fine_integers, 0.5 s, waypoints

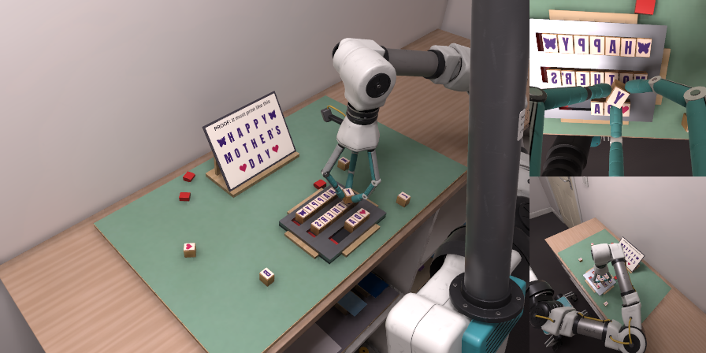R 423 -193 81, 1 0 -100, -47 -88 0, 20, tips 0 -15 197, 16 7 198, -16 7 198. Base. Camera 17 447 780, 54 -52 -66, -69 -72 0
42312,-19256,8105,-30484,7530,-97,2042,0,-1486,19702,1636,718,19834,-1572,676,19846,0,0,0

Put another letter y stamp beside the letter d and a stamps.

38449,-13895,6841,-31342,163,51,557,0,-1185,19702,406,289,19474,-172,376,19446,2,-57,-1
